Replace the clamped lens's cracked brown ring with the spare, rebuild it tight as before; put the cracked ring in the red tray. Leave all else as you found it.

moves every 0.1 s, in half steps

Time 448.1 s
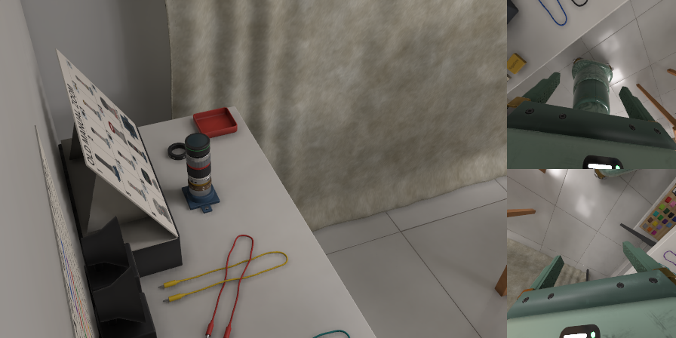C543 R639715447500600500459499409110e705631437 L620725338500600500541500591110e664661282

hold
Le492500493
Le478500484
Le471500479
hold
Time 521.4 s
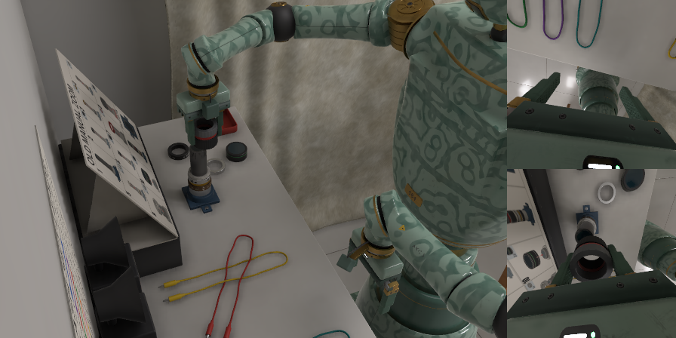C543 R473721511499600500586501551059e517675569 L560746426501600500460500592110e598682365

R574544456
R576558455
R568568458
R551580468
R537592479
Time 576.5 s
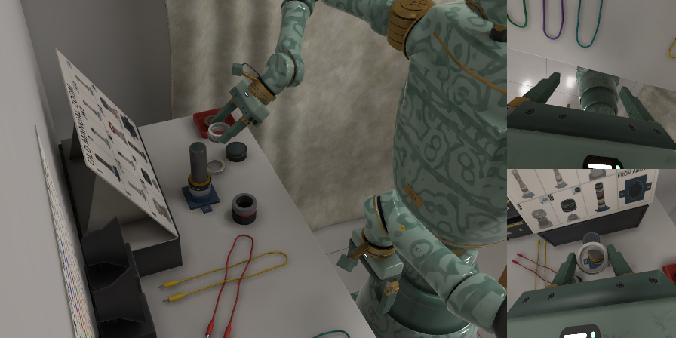C543 R479722518428564472464500593057e537665600 L560746426500600500460500592110e598682365

R461502485
R462502486
R466504488
R470506487
R476508491
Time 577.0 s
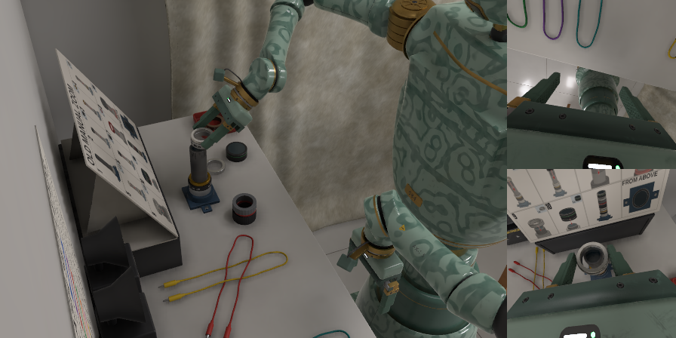C543 R469724514428564473464500593057e531665594 L560746426500600500460500592110e598682365

R485508494
R493506498
R497504500
R500502500
hold
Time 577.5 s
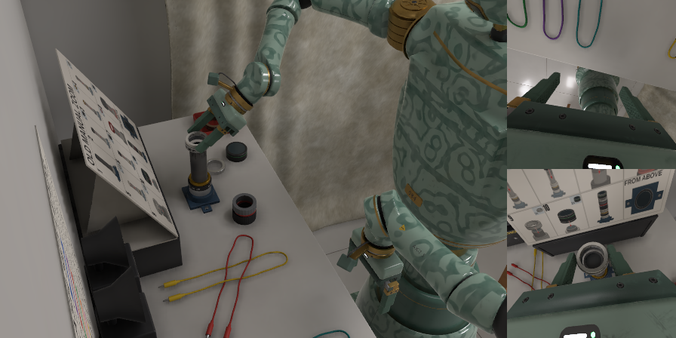C543 R466726514428564473464500593057e530666593 L560746426500600500460500592110e598682365

hold
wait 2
R503500500
R503502500
R503506500
R502508499
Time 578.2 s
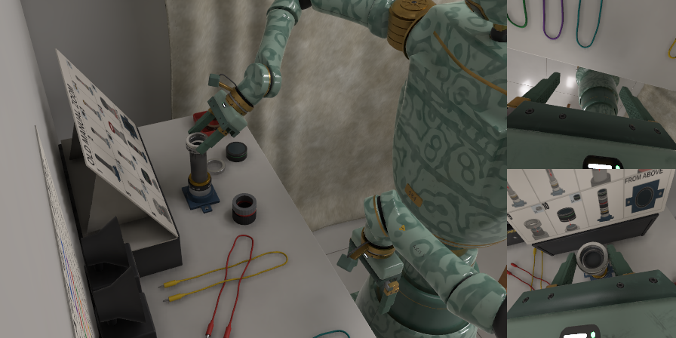C543 R467727514428564473464500593057e530666593 L560746426500600500460500592110e598682365

R500508500
R500510500
R501510502
R501510502
R501506502
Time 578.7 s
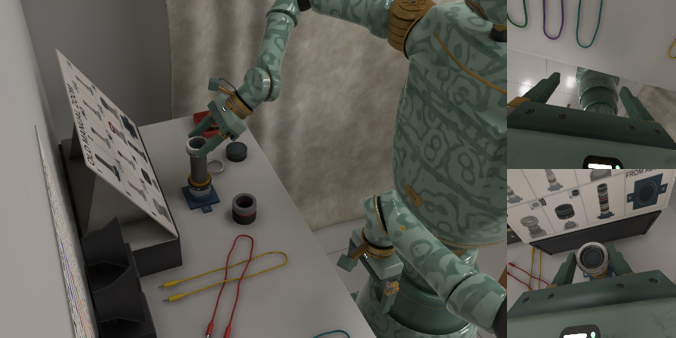C543 R466729513428564472464500593057e530667592 L560746426500600500460500592110e598682365

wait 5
R503498500
hold
hold
R503502500
R503508500
R503520500
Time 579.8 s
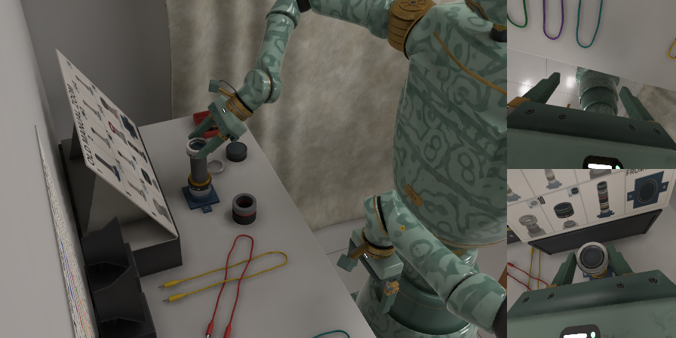C543 R466731513428564473464500593057e529668592 L560746426500600500460500592110e598682365

R503532500
R503544500
R503552500
R501556502
R501556502
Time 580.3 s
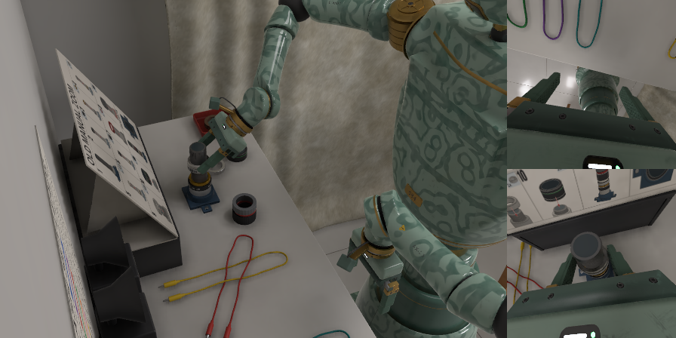C543 R466743513428564472464500593057e528673589 L560746426500600500460500592110e598682365

R501548502
R503536500
R503522500
R501512502
hold
